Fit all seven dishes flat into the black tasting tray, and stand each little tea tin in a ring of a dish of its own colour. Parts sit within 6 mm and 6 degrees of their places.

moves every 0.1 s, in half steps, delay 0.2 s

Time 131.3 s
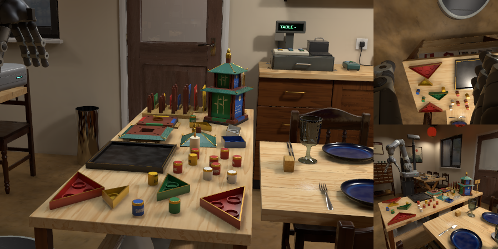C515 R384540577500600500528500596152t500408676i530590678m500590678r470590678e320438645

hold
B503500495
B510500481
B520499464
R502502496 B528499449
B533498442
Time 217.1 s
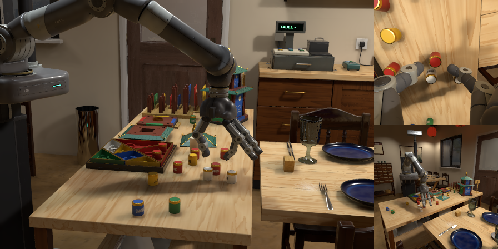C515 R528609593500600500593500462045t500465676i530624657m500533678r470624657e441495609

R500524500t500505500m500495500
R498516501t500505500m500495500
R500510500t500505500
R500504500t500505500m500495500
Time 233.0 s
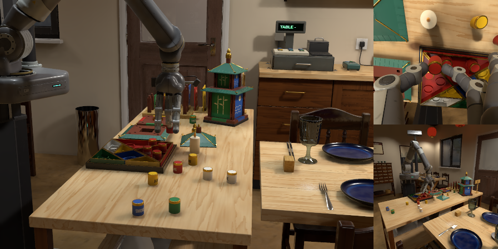C515 R484597643501600500492500400024t500474675i530602673m500521677r470599675e415454643

R399506521
R409522518i500496502
R424540516
R455548510
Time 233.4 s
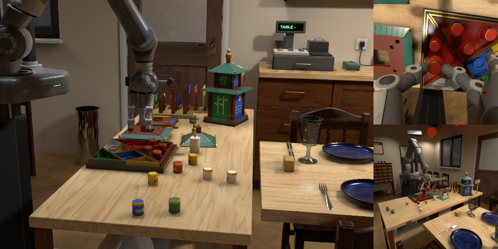C515 R461598648501600500492500400024t500474675i530599675m500521677r470598675e405447645

R481546504
R496528500i500498500
hold
hold
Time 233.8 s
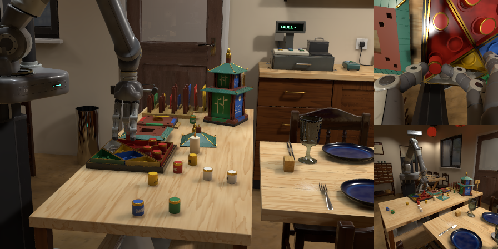C515 R453608650500600500492500400024t500474675i530596676m500521677r470598675e410450647

hold
R499508498
R499514498502500499500
R499516498
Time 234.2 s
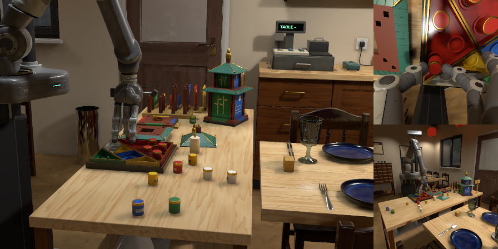C515 R453609650500600500492500400024t500474675i530594676m500521677r470598675e410451647

R500514500
R500512500
R500508500
hold
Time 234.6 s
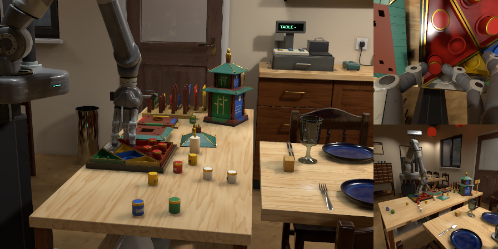C515 R453612650500600501492501400024t500474675i530595676m500521677r470598675e413453646

R500500500
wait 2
Rt500505499m500492498
R500502500t500500499m500499500
Rt500499500m500501500
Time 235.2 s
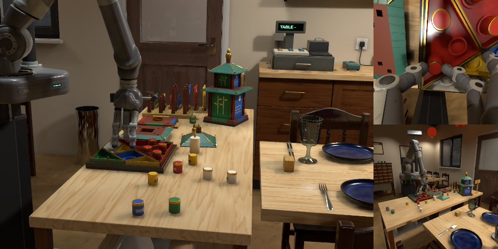C515 R453613650500600501492501400024t500474675i530595676m500521677r470598675e414453646

R500496500t500497500m500503500
R500472500t500496500m500504499
R503450505t500491500i500509496m500509500r500508496
R518450536499500498500t500493500i500516492m500509500r500515491
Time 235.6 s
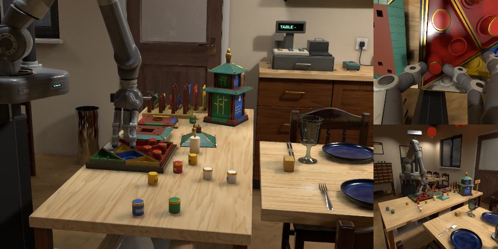C515 R453611650500600501492501400030t500471675i530595676m500524678r470598675e412452646

R537462569499500498500i500521488r500514491
R547480586499502498500i500519488r500511492
R550494591500502496500i500514489r500511491e514516540
R550500591i500509493r500511491
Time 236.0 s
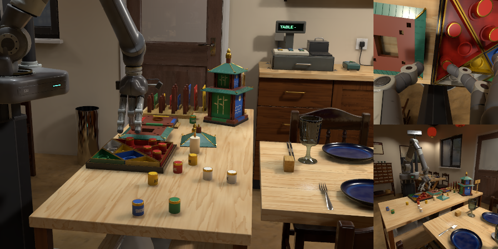C515 R460602662502600500491501400045t500465676i530615665m500533678r470613667e407449653

R550500591500502496500r500509493
R551500593500502493500i500503497
R549500594r500502498
R547500590501502495500i500501499
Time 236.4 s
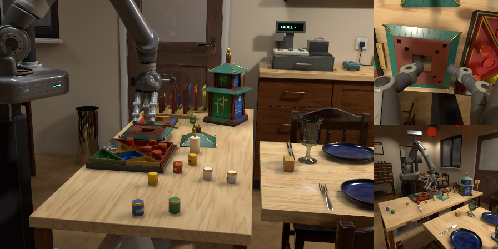C515 R472602683505600500490500400046t500464675i530624658m500533678r470624657e411455663

R550500591500502493500i500505496
R550500591499502494500i500505496
R550500591499502494500i500502498r500503497
R550500591500500493500r500503497
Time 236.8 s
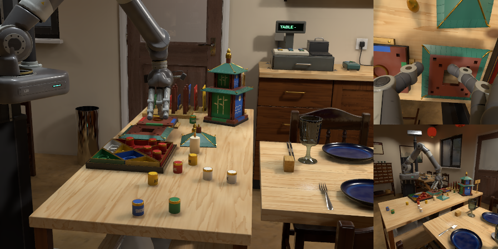C515 R483602703509600499489500401046t500464675i530625657m500533678r470620661e415462675

R550500591500500493500i500500499
R550500591501502495500i500503497r500503497
R550500591501502495500r500503497
R550500591500502496500r500503497
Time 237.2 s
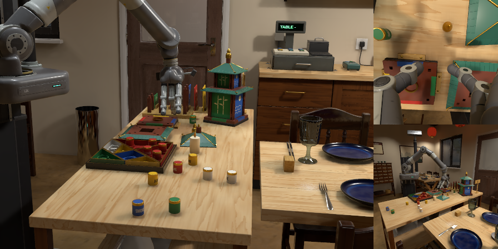C515 R495602724512599498487500401046t500464675i530621660m500533678r470619662e418473687

R549500589500502496500r500507494
R547506586501500495500
R542514577501500495500r500507494
R529528550
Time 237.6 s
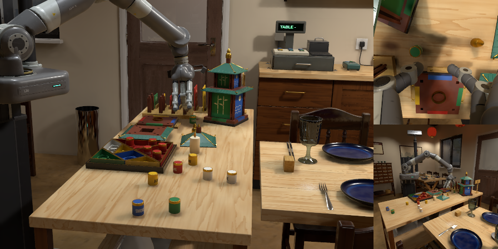C515 R506603744515599497486499401046t500464675i530623659m500533678r470622660e423489697

R516536523
R507524508502500496500
hold
hold
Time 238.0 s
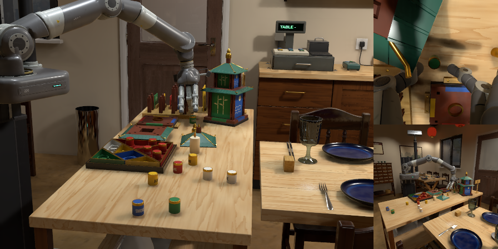C515 R511609751516599498486500401046t500464675i530623659m500533678r470625657e425500701

hold
R500514500t500503500i500502498m500496500
R498528501t500504500
R497530499m500496500
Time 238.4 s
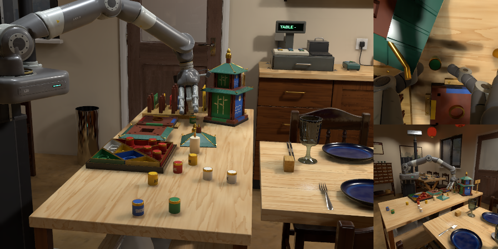C515 R511610751517599498486500401045t500464675i530622659m500533678r470625657e425501701

R498524501t500504500m500496500
R500516500t500504500m500496500
R500510500t500504500m500496500
R499504498t500504500m500496500
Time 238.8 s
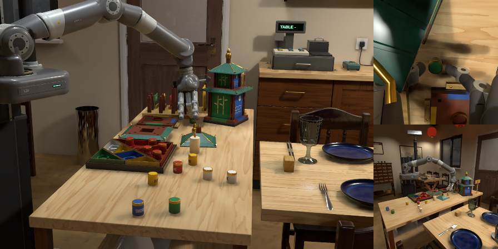C515 R511616751517599498486500401035t500469675i530622660m500528678r470625657e426504702

R499500498t500504500m500496500
Rt500504500m500496500
R500496500t500504500m500496500
R499474498t500501500m500497499
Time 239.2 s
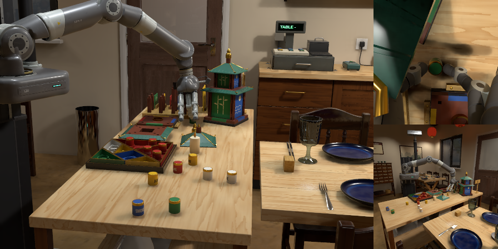C515 R510616751517599498486501401027t500473675i530622660m500524678r470625657e426504702

R496448493500498500500t500505499i500500499m500490497r500497502
R487436469500494500500t500509497i500496503m500484494r500493506e490430474
R473442442498490501500t500510497i500493506m500483494r500492506e484408461
R463462420498488501500t500512496i500494505m500483494r500492506
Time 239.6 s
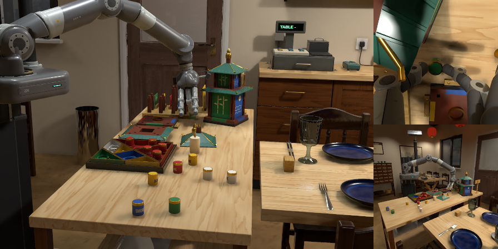C515 R509607748517598498488501401025t500474676i530618663m500522678r470621660e424495699

R459484408500486500500i500495503r500492506
R457496405500486500500i500496503r500492505
R456498403499486503500i500497502r500492505
R454500404499484503500r500492505
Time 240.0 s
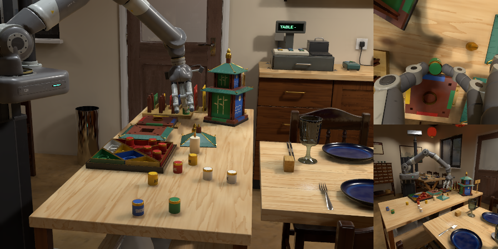C515 R500602729518598500499501400024t500474675i530608670m500522677r470612667e419475688

R457500405498484501500r500492505
R457500405498484501500r500492505
R457500405498482501500i500499501r500492504
R457500405499482503500
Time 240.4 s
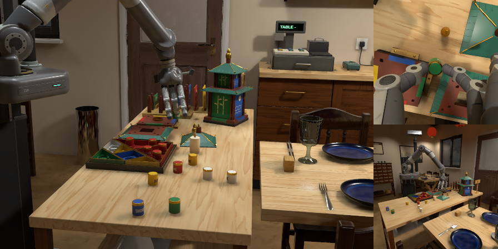C515 R490602708518598502511500401024t500474675i530608670m500522677r470602673e416463676

R457500405499482503500
R456500403498482501500i500500499r500497501
R457500405500482500500
R457500405501480502500
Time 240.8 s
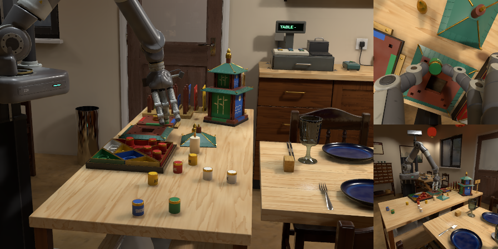C515 R480602687517598504526500403024t500474675i530606672m500522677r470596675e413455661

R459500404499480503500
R457500405498482501500
R458500407498482501500
R458500407501482502500
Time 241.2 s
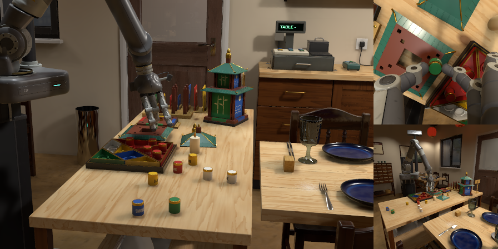C515 R470602666516598507540500408024t500474675i530602674m500522677r470595676e409450646

R459500408501482502500
R458500407498484501500
R458498407498484501500e469490446
R457500405501484502500e469492451
